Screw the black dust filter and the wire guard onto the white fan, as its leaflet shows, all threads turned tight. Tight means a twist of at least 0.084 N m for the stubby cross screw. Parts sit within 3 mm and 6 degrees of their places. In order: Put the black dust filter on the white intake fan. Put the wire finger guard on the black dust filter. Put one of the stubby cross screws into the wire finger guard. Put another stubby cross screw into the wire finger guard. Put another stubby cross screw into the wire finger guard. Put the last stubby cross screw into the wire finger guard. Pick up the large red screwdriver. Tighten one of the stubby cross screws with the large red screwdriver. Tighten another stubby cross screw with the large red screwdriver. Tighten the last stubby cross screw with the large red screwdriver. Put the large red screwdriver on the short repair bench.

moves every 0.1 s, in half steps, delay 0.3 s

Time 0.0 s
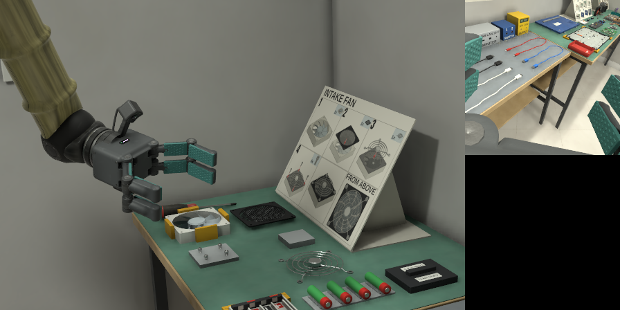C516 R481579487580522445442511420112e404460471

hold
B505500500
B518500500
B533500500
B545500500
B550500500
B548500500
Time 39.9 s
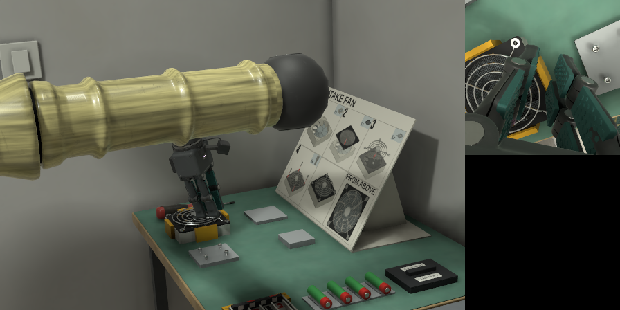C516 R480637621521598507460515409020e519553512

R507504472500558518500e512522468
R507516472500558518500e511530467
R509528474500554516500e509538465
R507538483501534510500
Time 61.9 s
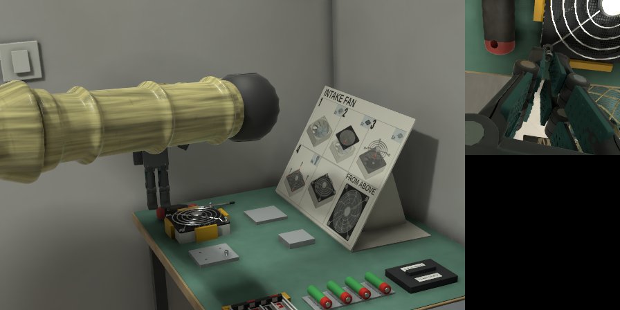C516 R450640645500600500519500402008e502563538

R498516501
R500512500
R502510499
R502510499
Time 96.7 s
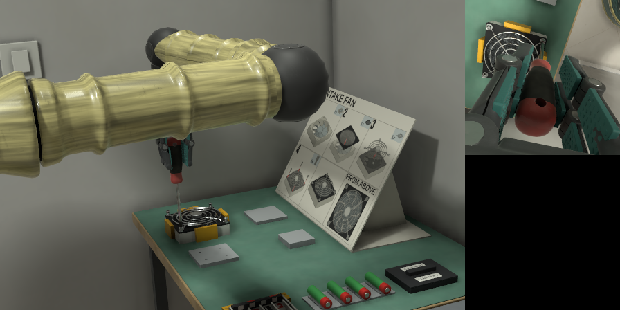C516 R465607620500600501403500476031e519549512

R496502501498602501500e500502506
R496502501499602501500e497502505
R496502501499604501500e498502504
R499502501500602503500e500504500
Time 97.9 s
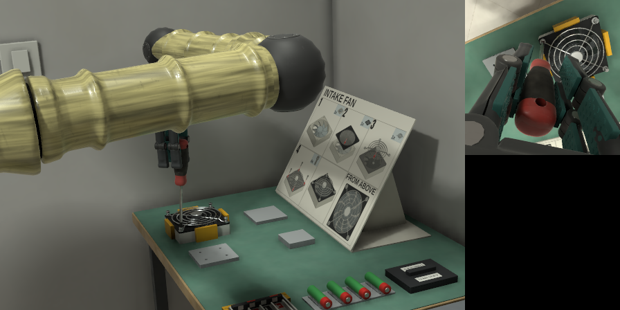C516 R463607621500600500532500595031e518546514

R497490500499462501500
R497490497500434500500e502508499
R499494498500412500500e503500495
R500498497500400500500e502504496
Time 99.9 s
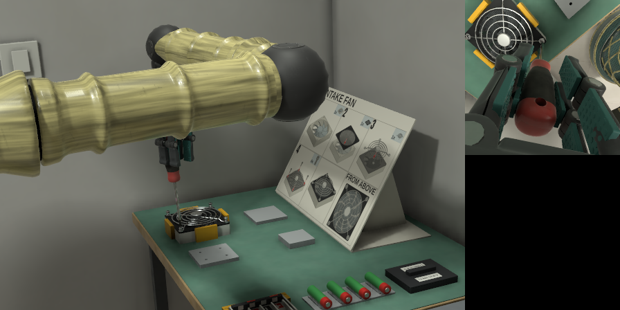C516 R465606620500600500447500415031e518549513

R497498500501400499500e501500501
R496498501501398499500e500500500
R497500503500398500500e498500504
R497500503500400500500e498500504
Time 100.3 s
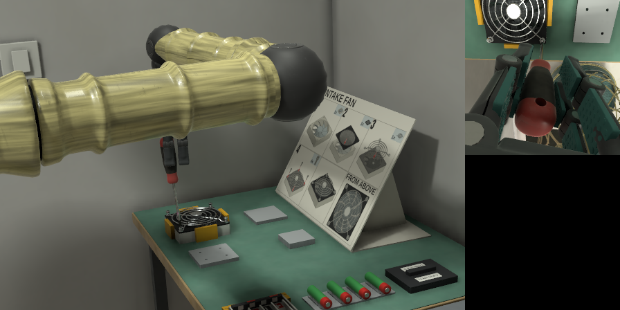C516 R465606621500600500519500402031e518549514

R496500501500400500500e500500503
R497500500500426500500
R497500500500460500500
R499506501500484500500e500504503
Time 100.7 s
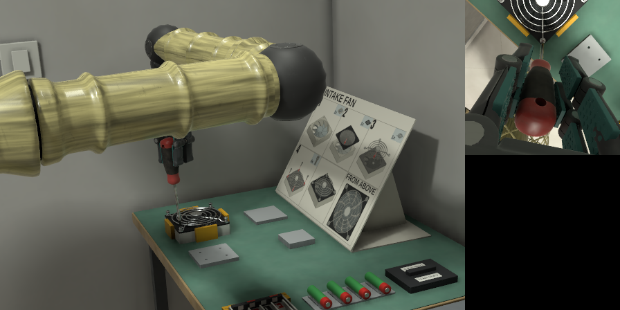C516 R464606622500600500581500442031e518549514

R500512500500498500500
R501510499500532500500e500508500
R500504497500574500500e503508500
R503504500499598501500e500506500
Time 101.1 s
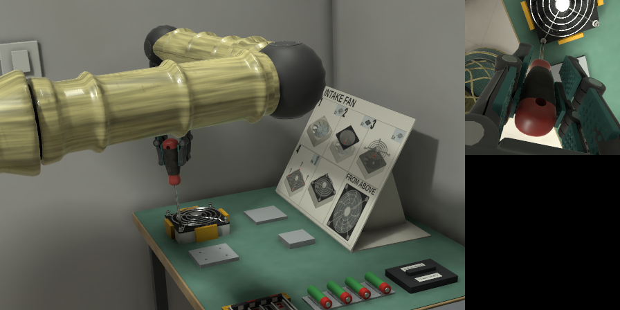C516 R464606622500600500597500475031e518549514

R503504500499604501500e500502500
R503504497499604501500e500502500
R502504496500604500500e503502495
R503504497499604501500e502506496
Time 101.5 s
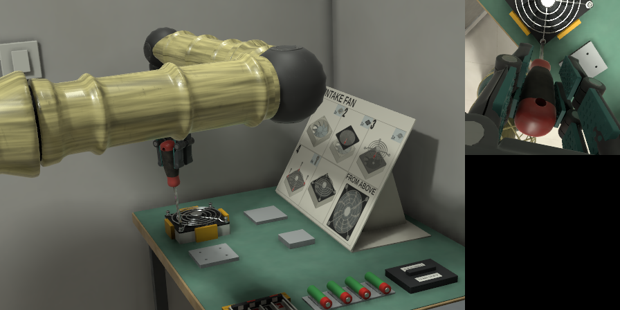C516 R464607622500600501577500436031e518550514

R502504496499602501500e500502500
R502504496498604501500e500500500
R500504494499604501500e500502500
R499504496499604501500e500504500
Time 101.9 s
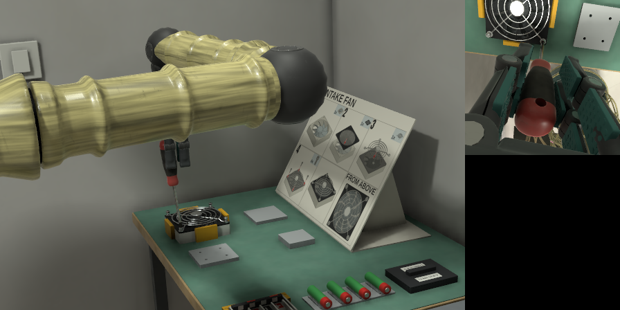C516 R465607621500600501511501401031e518551513

R496504498497602500500e500504500
R495502497497602500500e500504500
R496504495498604501500e500504500
R498504494500604503500e502506496
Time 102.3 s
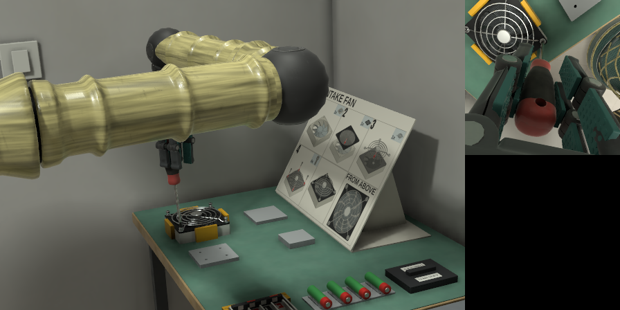C516 R465607620500600501439501421031e519550512

R500502497498604504500e500504500
R496502501497602503500e498502504
R496502501497602503500e497506505
R494502500499602501500e500506500
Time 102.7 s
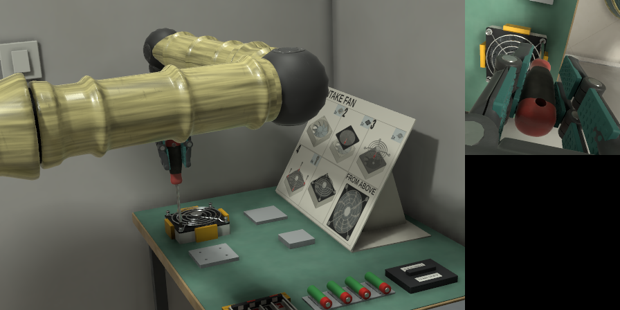C516 R464607620501600502401501485031e519551512

R497502500500604503500e500504500
R496502501499602501500e500506500
R496502501498600501500e497508505
R497502503499600501500
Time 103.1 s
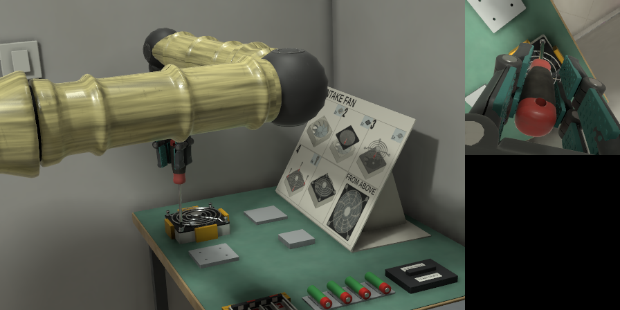C516 R464607620501600500413500549031e518551513

R497502503499600501500e500504500
R499502501500602503500e500508500
R497502503499576501500
R499502501499534501500
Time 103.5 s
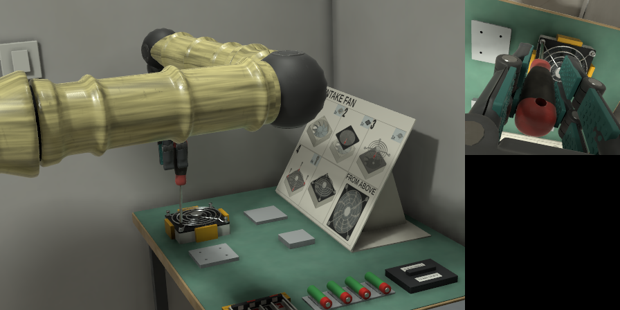C516 R463607620501600501480500598031e518551514

hold
hold
R500496500499482501500e500504500
R497490497500462500500
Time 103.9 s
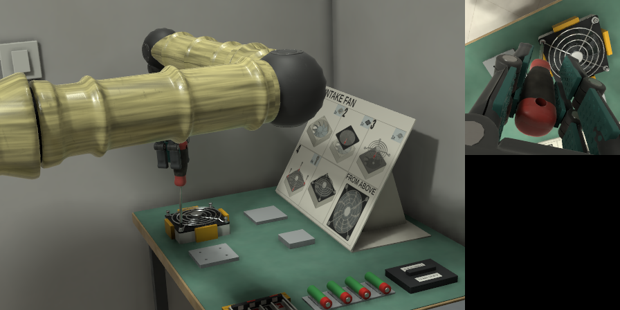C516 R463607621500600500533500594031e518551514

R497490497500434500500e500496500
R499492496500412500500e500498500
R502498496500400500500e502504496
R503500497500400500500e502502496
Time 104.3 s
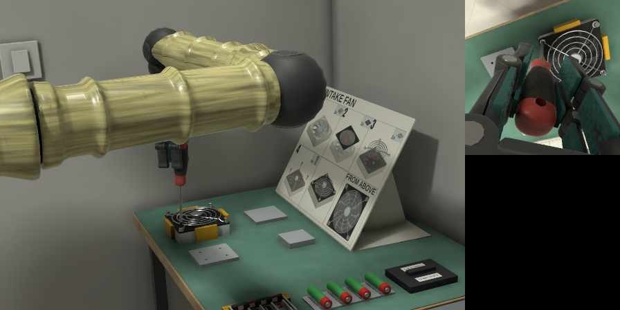C516 R463607621500600500521500598031e518551514

R503498497500398500500e500496500
R502500496502400499500e500498500
R503500497501398499500e500500500
R506498500500398500500e500496500
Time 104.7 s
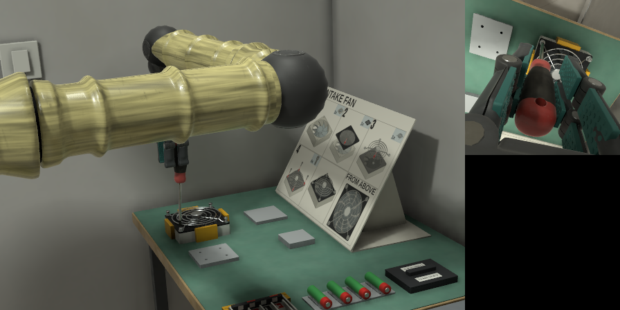C516 R463606620500600500452500588031e518552513

R504500502500400500500e500498500
R503498500502400499500e500498500
R503498500501400499500e500498500
R503498503500398500500e500498500
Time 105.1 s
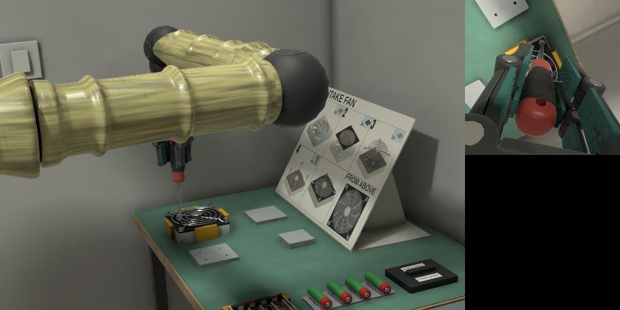C516 R464606620500600500405500531031e518551513

R503500503500398500500e498494504
R501500501501398499500
R500498503501398499500
R498496504501400499500
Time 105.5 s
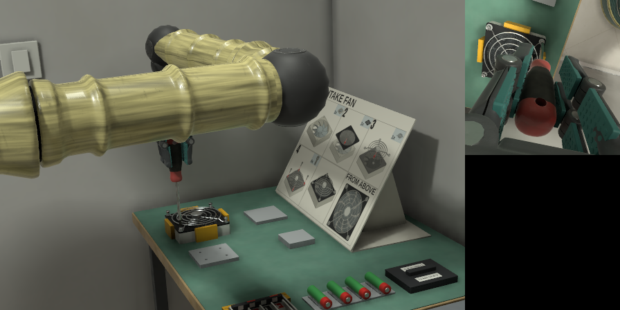C516 R465606620500600500410500457031e518551513

R500500506500400500500e500518506
R501500504500400500500e498526504
R500502503500398500500e498512504
R496498501502398499500e498500504
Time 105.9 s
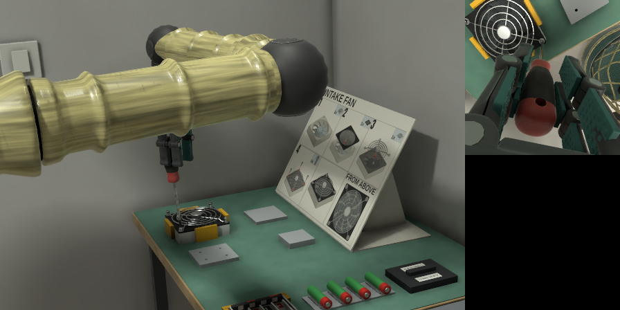C516 R465606621500600500464500407031e518547513

R494498502501400499500e500500506
R497498505500398500500e498498504
R497500503500398500500e500498506
R496500501500402500500e500500500
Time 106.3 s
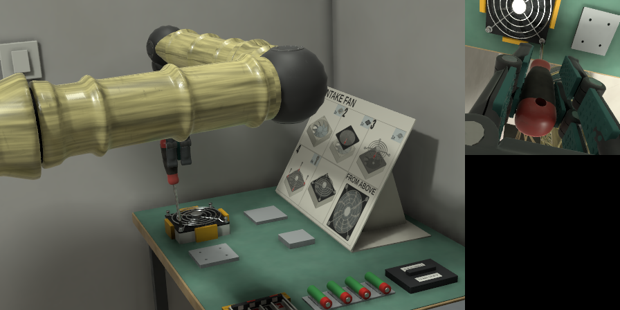C516 R465606621500600500538500407031e518550514

R497500500500428500500
R497502500500458500500e499504501
R499506501500482500500
R500512500500498500500
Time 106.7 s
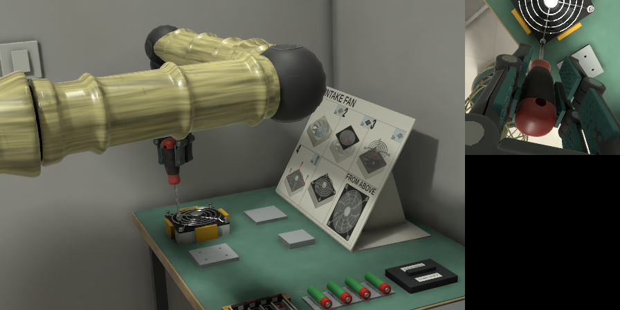C516 R464606622500600500587500450031e518550514

R501510499500534500500e500506500
R501504499500574500500e500506500
R501504499500596500500e500504500
R503504500499604501500e500502500
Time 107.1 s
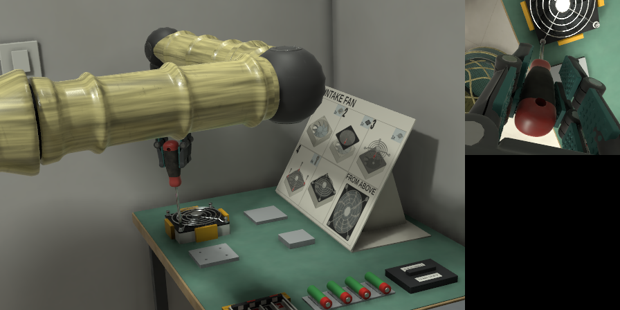C516 R464607622500600500597500475031e518550514

R504504499499606501500e500504500
R502504496500604500500e502508496
R500504494500604500500
R500504494500604500500e502504496
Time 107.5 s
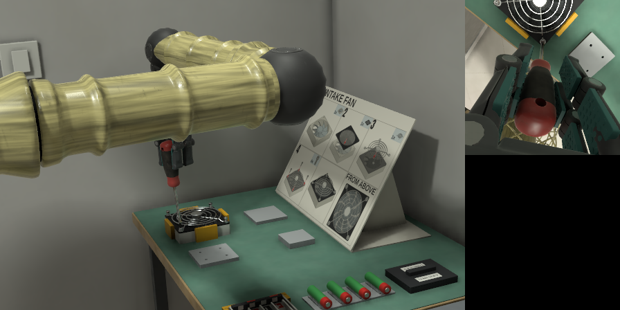C516 R465607622500600500563500423031e518551514

R502504496498604501500
R500504494499602501500e500506500
R499504496498602501500e500508500
R497502497497604500500e500508500
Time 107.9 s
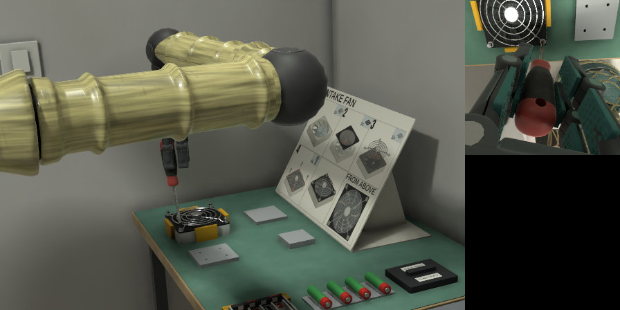C516 R465608621500600501492501400031e518551513

R500502497497602503500
R496502495498602501500e500500500
R496502496499602501500e500506500
R493502495499602501500e497510505
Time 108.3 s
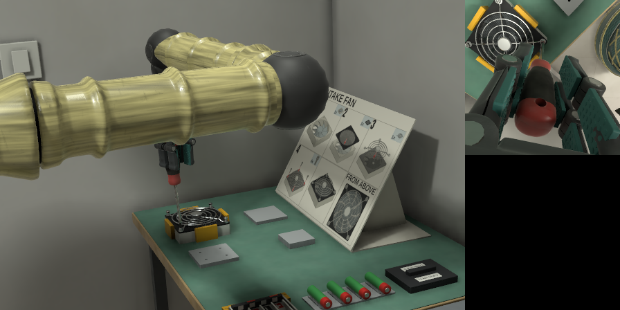C516 R465608620500600501425501434031e518552513

R496502498497602503500e497508505
R494502500497602503500e497506505
R496502501497602503500e498504504
R494502502499602501500e498502504
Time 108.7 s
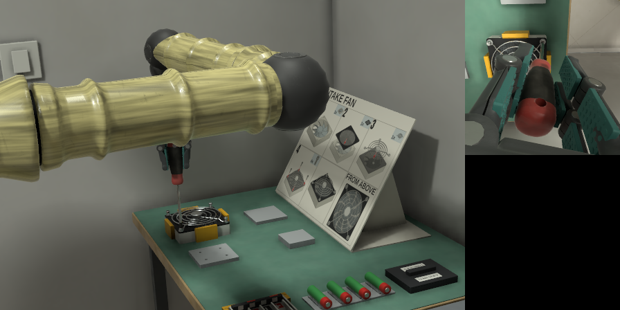C516 R464608620501600502400500504031e519553512

R497502500500602503500e500506500
R499502501500602503500e499510501
R496502504499600501500e497510505
R495502504498602501500e497506505
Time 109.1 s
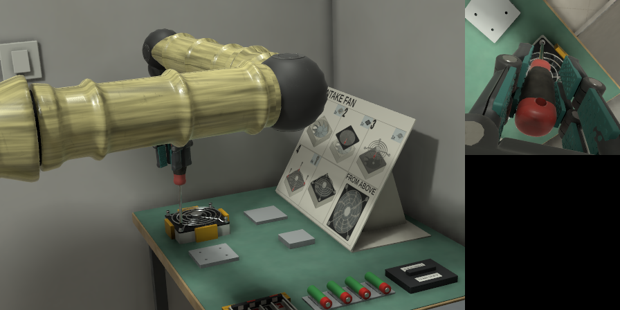C516 R463608620501600500430500572031e518553513

R498502504498602501500e497508505
R501502501500574503500
R501502499500532503500
R497502500500508500500
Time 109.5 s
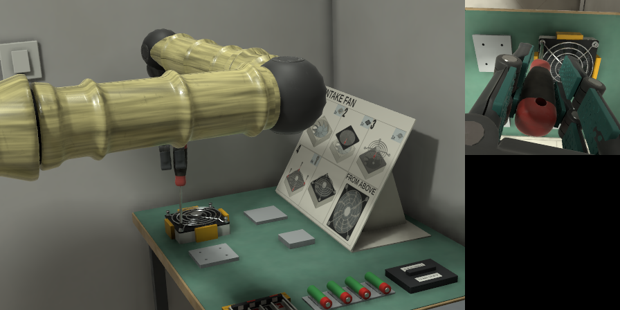C516 R463608621501600500499500600031e518554514

hold
R497502500
hold
R500498500499488501500
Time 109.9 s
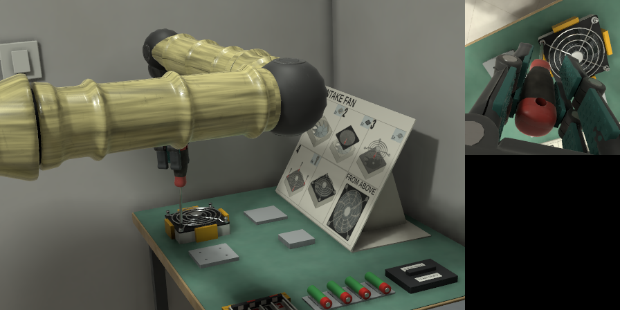C516 R463608621500600501533499594031e518555514

R499492499499472501500e498496504
R499488499499446501500e500498500
R498490494500420500500e500498500
R502496496500404500500e500496500
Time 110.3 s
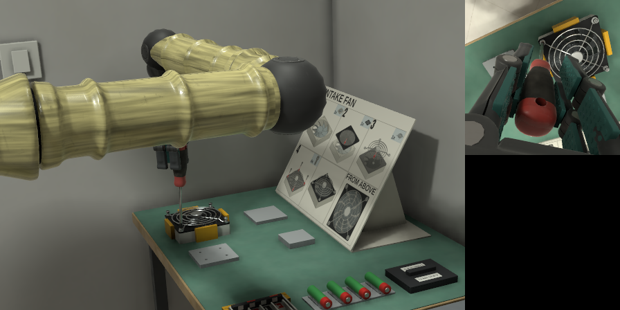C516 R463608621500600501530499595031e518554514

R503502497500400500500e500498500
R504498499500398500500e503492495
R502500496501398499500e503492495
R502498496501400499500e500496500
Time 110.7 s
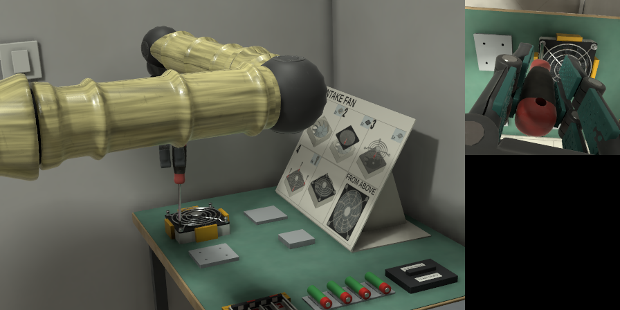C516 R463606620500600500477500597031e518554513

R503498500499400499500e500498500
R504500502499398498500e500498500
R504500502500398500500e500498500
R504498502500400500500e503494495
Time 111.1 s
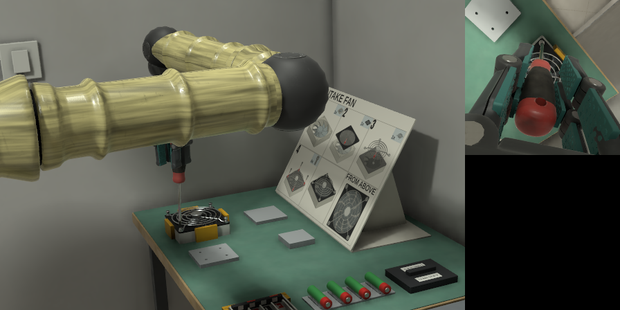C516 R464606619500600500416500555031e518553513

R501500499501400499500e500496497
R503498500501398499500e500498500
R504496504500398500500e500496500
R503504503500398500500e500502500
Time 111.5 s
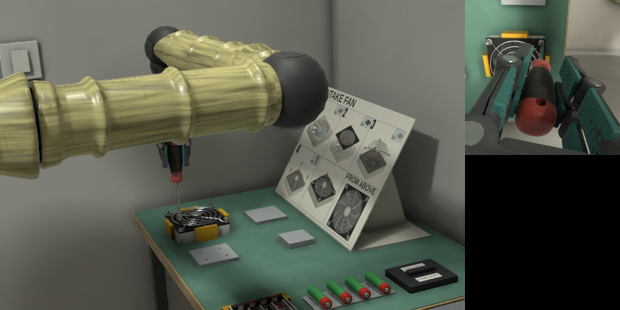C516 R465606620500600500402500482031e518552513

R502498506500400500500e500498500
R500500503500422500500
R500500503500454500500
R497506500501478499500
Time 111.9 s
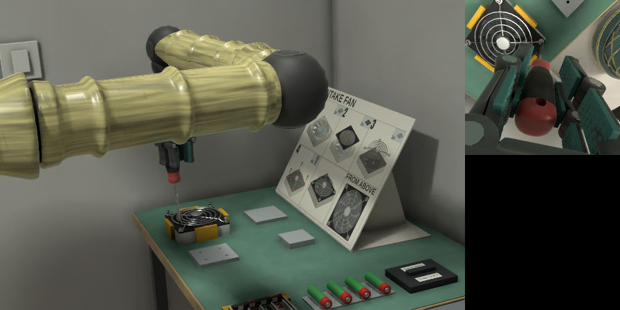C516 R465606620500600500441500419031e518551513

R499512499e503512500
R500510500500526500500e500512500
R500504497498568501500e500506500
R499504496498594501500e502504496
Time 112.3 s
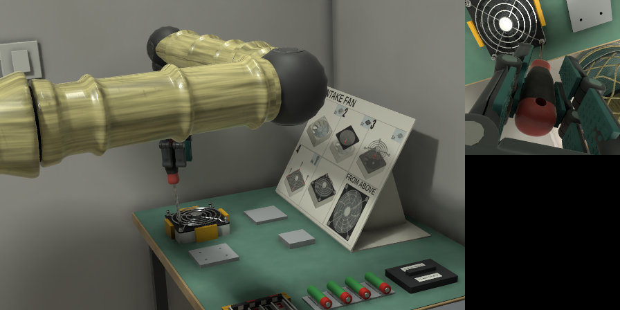C516 R465607621500600500477500403031e518551513

R499504496499600501500e502506496
R498504494499602501500e500504500
R496504496499602501500e500504500
R493504498497602500500e497508505
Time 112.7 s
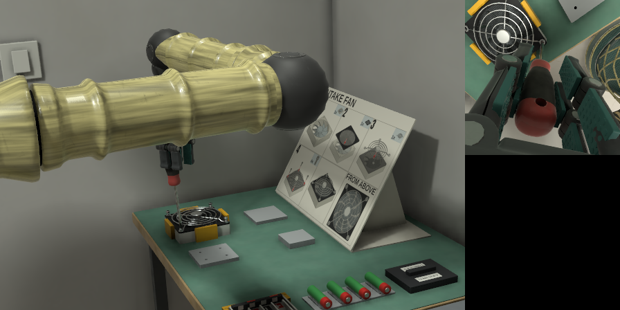C516 R465608620500600501441501419031e519553512

R496504498497602503500
R493504498498602501500e497506505
R493504498499602501500e497514505
R496502501497602503500
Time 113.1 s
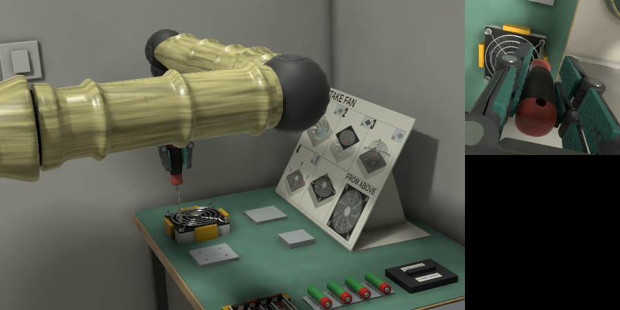C516 R465608620500600501402501482031e519553512

R496502501498600504500e497508505
R494502500500602503500
R496502504499602501500e497510505
R498502504498602504500
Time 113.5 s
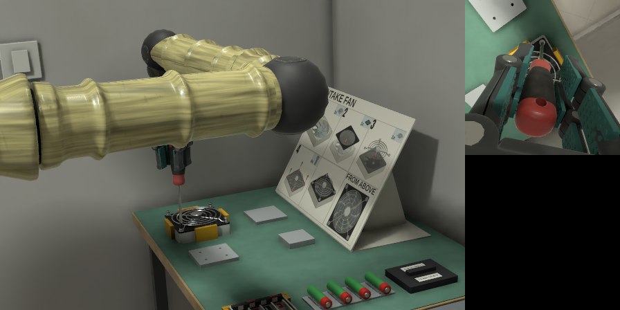C516 R464608620501600501416500555031e518554513

R497502505498602501500e497510505
R498502504499576501500
R500502500498536501500
hold
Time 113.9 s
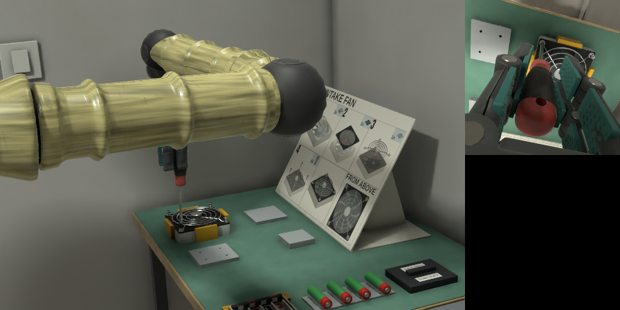C516 R463608620500600501477499597031e518555513

R499502499
hold
R499498498497494500500
R499490499497478500500
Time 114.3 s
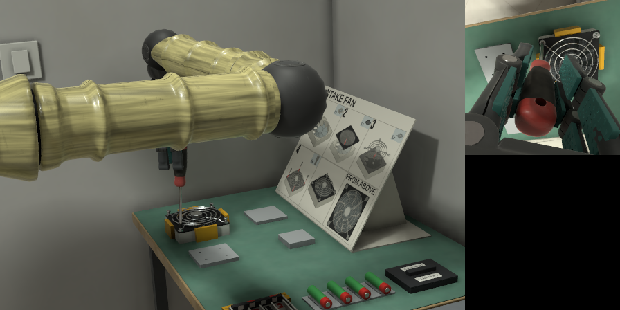C516 R463608621500600501510499599031e518556513

R499480499497466500500e498492504
R500472500497462500500e498492504
R503474503500448500500e498488504
R508478512500428500500e497484508
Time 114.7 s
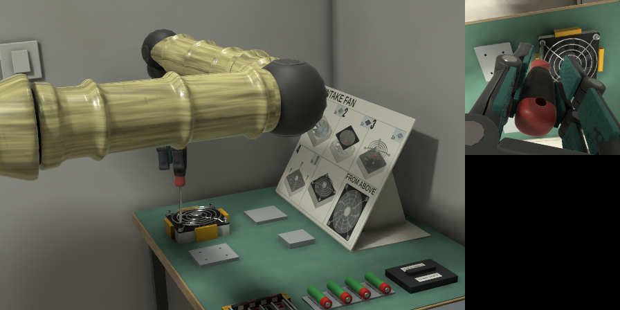C516 R463607621500600501503499600031e518555513

R510486518501416499500e497488508
R514494525501408499500e493492514
R519496531500406500500e492498515
R521498532500404500500e490494519
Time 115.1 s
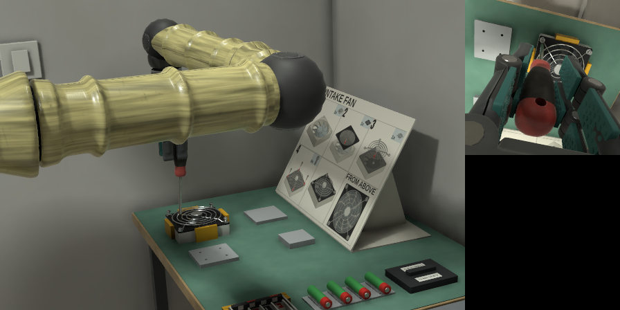C516 R464602621500600500464500593031e517552515

R518502529502402499500e490496516
R517500528501402499500e492496515
R516496531501404499500e490492516
R514502528501402499500e490500516
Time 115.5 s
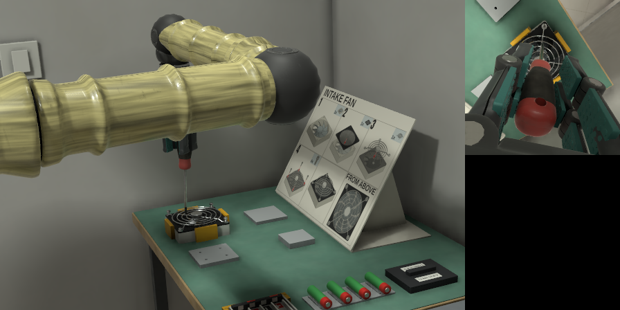C516 R468601628499600500412500548031e516551518

R515496529501404499500e490494516
R514500528501404499500e489500518
R514500528501404499500e489502518
R516498531501402499500e487494522
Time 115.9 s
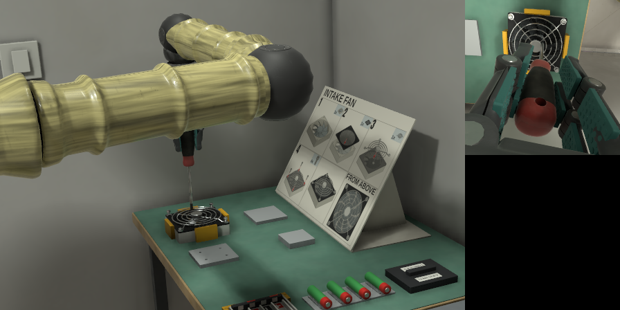C516 R471601634500600500403500477031e514550522

R514500531501402499500e487494522
R512498532501404499500e486494523
R511498530501404499500e487498525
R508500530502404499500e484498525
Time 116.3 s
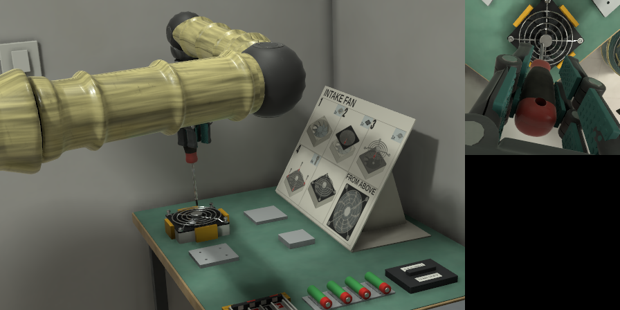C516 R475602640500600500442500418031e511550526

R508500530501402499500e484498525
R510498529501404499500e484498525
R509498532500402500500e483500523
R509498532500404500500e484498522
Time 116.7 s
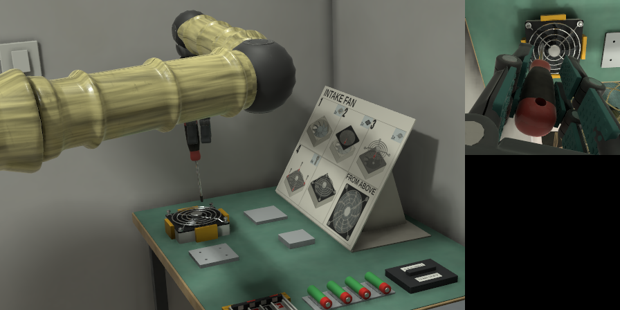C516 R477602646500600500502500400031e508549531

R506502524502414499500e486500520
R501508513501438499500
R498512504501462499500
R500506503500482500500
